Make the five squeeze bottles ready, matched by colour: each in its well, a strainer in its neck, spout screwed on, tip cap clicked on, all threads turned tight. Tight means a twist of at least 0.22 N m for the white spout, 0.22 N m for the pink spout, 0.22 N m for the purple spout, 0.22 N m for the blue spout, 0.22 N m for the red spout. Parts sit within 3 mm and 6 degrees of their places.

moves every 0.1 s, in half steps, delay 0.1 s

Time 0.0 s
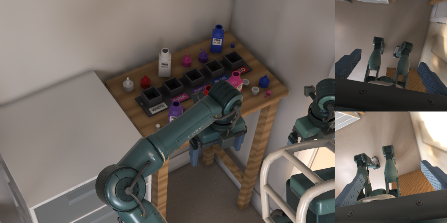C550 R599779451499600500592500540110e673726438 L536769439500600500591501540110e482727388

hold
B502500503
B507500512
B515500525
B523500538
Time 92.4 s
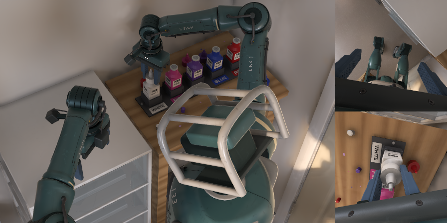C550 R495808540501600500421501561035e565734528 L460769434500600500544501590110e451727360

hold
R500500500503534500500
R500500500503562500500
R499500501501548501500
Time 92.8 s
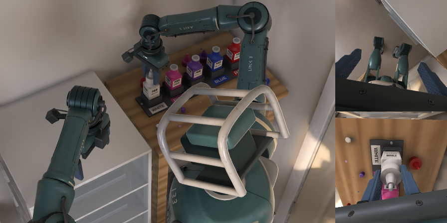C550 R495808540500600500432501574035e565733527 L460769434500600500544501590110e451727360

hold
hold
hold
R500500500503530500500
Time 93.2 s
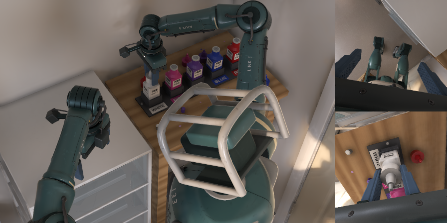C550 R495808540500600499450501586035e564731525 L460769434500600500544501590110e451727360

R500500500503556500500
R499500501503544500500
hold
R500500503500502500500
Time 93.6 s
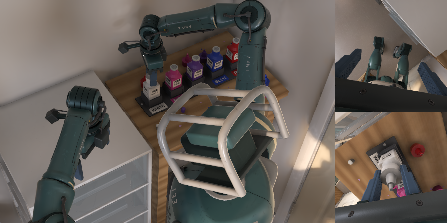C550 R495808540500600500474500597035e562728523 L460769434500600500544501590110e451727360

hold
R500500500501500501511
hold
hold
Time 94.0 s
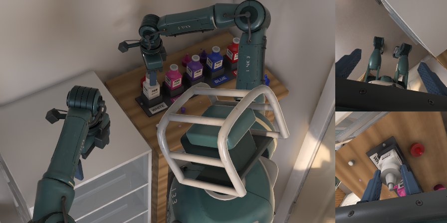C550 R495808540500600500475500597040e562728523 L460769434500600500544501590110e451727360

hold
R500500500500496500500
R500500500500482500500
R500500500500460500500
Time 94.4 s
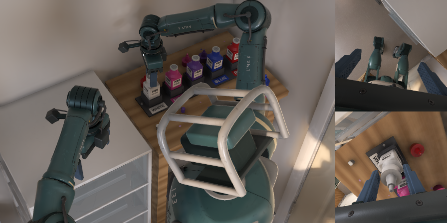C550 R495808540500600500473500596046e563728523 L460769434500600500544501590110e451727360

R500500500499428499500e513526521
R500502500499402499500
R500502500499390499500
R500500500499388499500
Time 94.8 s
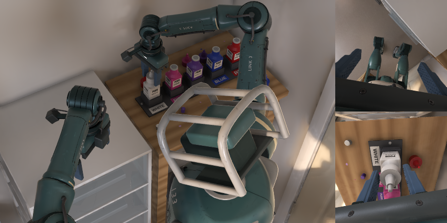C550 R495809540500600500425500567046e565733527 L460769434500600500544501590110e451727360

R500500500500386500500
R500500500499390501500
R500500500499414499500e509526514
R500500500500442500500
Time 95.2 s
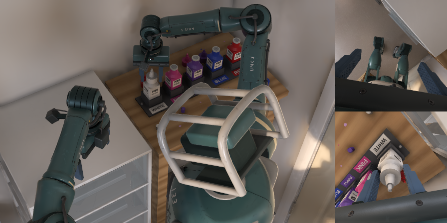C550 R495808540500600500400500493046e567738530 L460769434500600500544501590110e451727360

R500500500500472500500
R500500500500490500500
hold
R500500500500500500479
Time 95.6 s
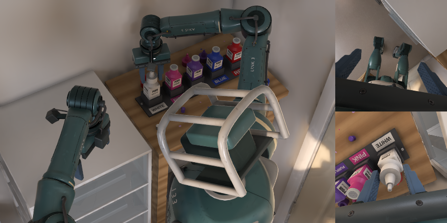C550 R495809540500600500403500474046e568741532 L460769434500600500544501590110e451727360

hold
hold
hold
R500500500500506500500
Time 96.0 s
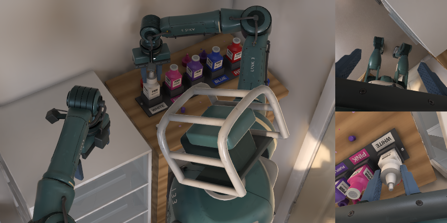C550 R495809540500600500403500474035e568741532 L460769434500600500544501590110e451727360

R500500500500532500500
R500500500500564500500
R500500500500592500500
R500500500503604500500
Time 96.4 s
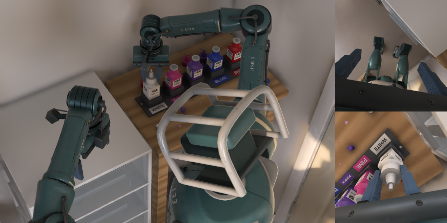C550 R495809540500600500400500505035e567739531 L460769434500600500544501590110e451727360

R500500500503598500500
R499500501501582501500e491482489
R499500501500550500500
hold
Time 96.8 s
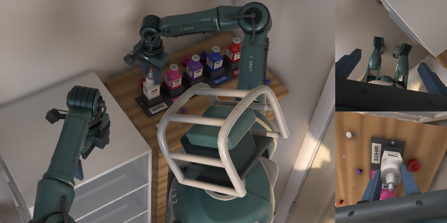C550 R495809540500600500423500564035e565734528 L460769434500600500544501590110e451727360

hold
hold
R499500501500502500512
hold
hold
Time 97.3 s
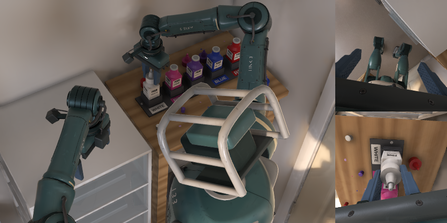C550 R495809540501600500426500567036e565734527 L460769434500600500544501590110e451727360

hold
R499490499
R499474499
R500452500500488500500
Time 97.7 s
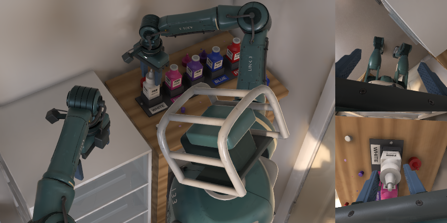C550 R495808540501600500426501567047e565734527 L460769434500600499544501590110e451727360

R500432500500470500500
R500434500500446500500
R500458500500420500500
R506484503499406499500
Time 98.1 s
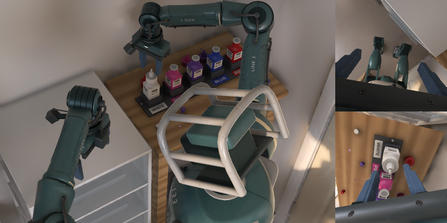C550 R495796540500600500413500550047e567732526 L460769434500600500544501590110e451727360

R516496507499402499500e521534521
R537500514497400500500e541548524
R563500522497398500500e561560523
R578500532500398500500e571570519
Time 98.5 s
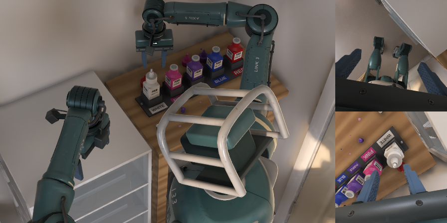C550 R498793542500600500402500481047e572738530 L460769434500600500544500590110e451727360

R581500540500398500500e567580518
R576500546499398499500e553582515
R567500554500398497500e538560507
R556502563500398497500e525524497
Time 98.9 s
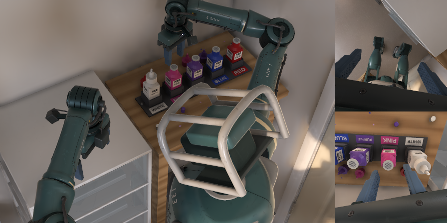C550 R514793550499600500441499420047e586755534 L460769434500600500544500590110e451727360

R545502572499398499500e516508496
R534514580499398499500
R524534587500398500500
R514554589501398499500
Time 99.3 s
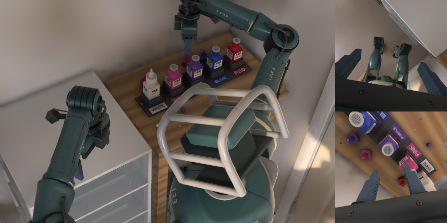C550 R524795565500600499511499401047e589759534 L460769434500600500544500590110e451727360

R505572586501398499500
R501580571501398499500
R499584547500402500500
R499570524500418500500
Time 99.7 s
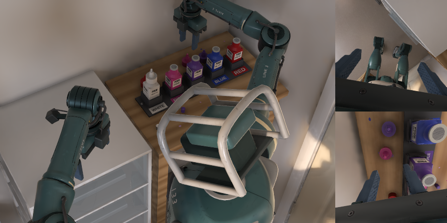C550 R525809582500600500575499434047e583760536 L460769434500600500544501590110e451727360

R500548508500442500500
R499526501501468501500
R500510500501486501500
hold
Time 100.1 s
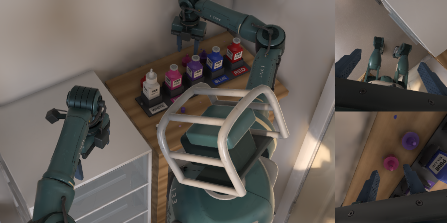C550 R525820585500600500596500472047e582763537 L460769434500600500544501590110e451727360

hold
R499500499
hold
R500502500
R500516500
R500534500
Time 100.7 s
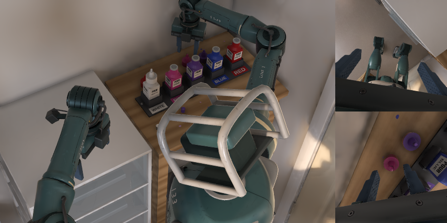C550 R525820585500600500597500474047e583763537 L460769434500600500544501590110e451727360

R500550500
R503556500
R503546500
R500528500
